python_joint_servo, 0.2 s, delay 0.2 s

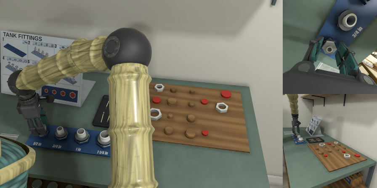R joints 130 -4 58 97 -47 -58 152, 600 250 57, 0 -1 -100, -97 -26 0, 49. Torso joints 508. Base. Camera -39 -262 869, 73 11 -67, 14 -99 -1
arm.servo_j([2.266, -0.075, 1.007, 1.702, -0.828, -1.017, 2.650])
arm.gripper.move(0.049)
torso.move(0.508)
base.move(0.000, 0.000, 0.000)

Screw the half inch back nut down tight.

arm.servo_j([2.138, -0.002, 1.142, 1.706, -1.011, -1.137, 1.868])
